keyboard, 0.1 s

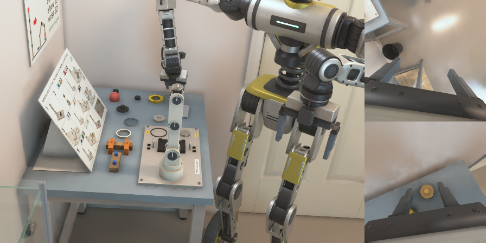R 37 887 1776, 11 83 55, 98 0 -19, 57. L 336 583 905, 0 100 0, 84 0 -55, 110. Base. Camera 936, 4 51 86, 100 -8 0

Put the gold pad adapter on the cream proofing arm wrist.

R> f8
